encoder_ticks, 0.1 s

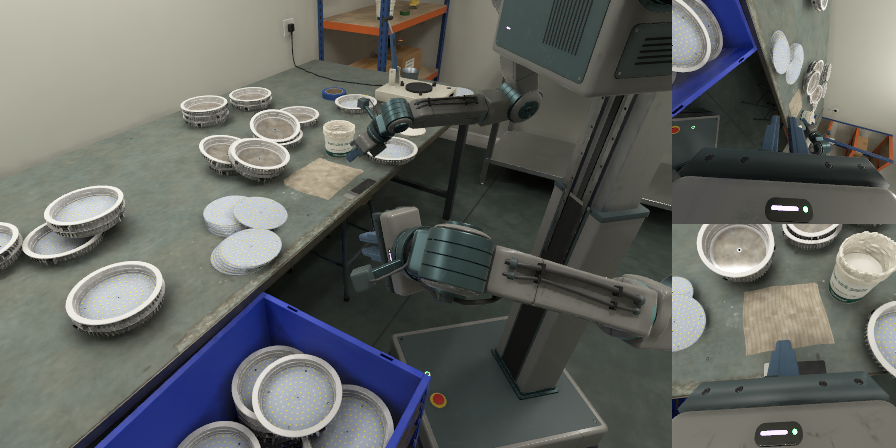R joints -26 14 120 -22 -70 -120, 363 -402 858, 44 -48 -75, -74 -67 0, 0. L joints -3 22 115 75 -80 -151, 463 171 1002, 24 -83 -51, 11 -50 86, 12. Torso joints 880. Camera 607 657 1412, -15 -79 -59, -98 19 -1
1748,2211,3417,1798,1248,684,0,2019,2299,3358,2906,1134,331,12,880

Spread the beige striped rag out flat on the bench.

1710,2104,3483,1687,1284,625,36,2017,2301,3360,2907,1136,332,52,880
